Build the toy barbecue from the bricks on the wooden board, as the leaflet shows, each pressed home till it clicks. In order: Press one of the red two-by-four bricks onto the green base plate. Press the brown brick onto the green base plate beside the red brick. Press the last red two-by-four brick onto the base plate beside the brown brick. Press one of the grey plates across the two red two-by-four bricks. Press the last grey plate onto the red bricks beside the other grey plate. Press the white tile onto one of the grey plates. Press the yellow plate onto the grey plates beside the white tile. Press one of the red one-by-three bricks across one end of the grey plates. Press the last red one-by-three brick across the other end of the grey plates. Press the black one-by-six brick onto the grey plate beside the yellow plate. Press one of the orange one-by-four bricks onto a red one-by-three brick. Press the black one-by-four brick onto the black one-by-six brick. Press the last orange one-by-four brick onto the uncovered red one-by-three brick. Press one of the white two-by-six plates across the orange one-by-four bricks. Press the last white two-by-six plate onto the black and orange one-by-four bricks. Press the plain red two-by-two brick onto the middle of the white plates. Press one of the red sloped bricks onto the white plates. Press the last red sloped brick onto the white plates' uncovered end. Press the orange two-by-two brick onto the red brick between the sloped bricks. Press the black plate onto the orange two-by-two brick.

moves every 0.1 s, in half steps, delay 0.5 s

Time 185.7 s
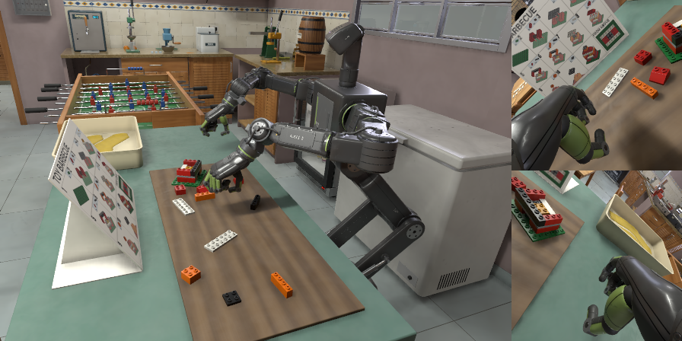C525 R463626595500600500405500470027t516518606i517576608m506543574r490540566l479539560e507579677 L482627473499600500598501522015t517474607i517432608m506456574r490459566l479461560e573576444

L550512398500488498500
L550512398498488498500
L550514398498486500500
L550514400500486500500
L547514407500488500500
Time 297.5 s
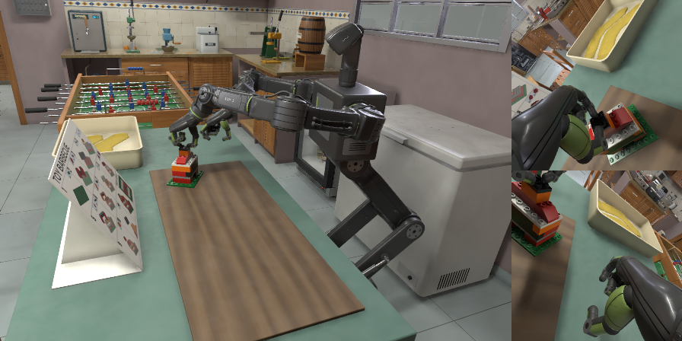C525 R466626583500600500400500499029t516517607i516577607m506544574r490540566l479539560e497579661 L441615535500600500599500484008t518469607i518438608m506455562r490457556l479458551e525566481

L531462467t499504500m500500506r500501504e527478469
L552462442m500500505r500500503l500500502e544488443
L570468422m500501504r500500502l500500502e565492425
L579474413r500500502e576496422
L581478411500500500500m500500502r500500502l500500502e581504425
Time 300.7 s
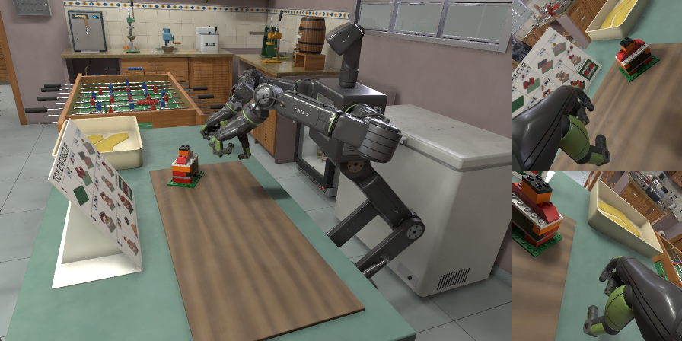C525 R466626583500600500400500499029t516517607i516577607m506544574r490540566l479539560e497579660 L484604487500600500599500483028t516483607i516423608m506456574r490460566l479461560e574570445

hold
hold
hold
hold
hold
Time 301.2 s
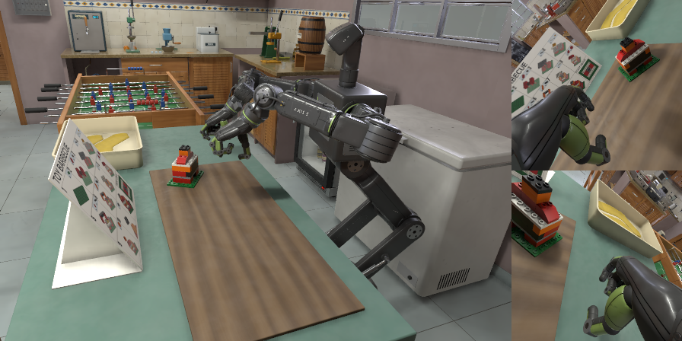C525 R466626583500600500400500499029t516517607i516577607m506544574r490540566l479539560e497579660 L484604487500600500599500483028t516483607i516423608m506456574r490460566l479461560e574570445

done
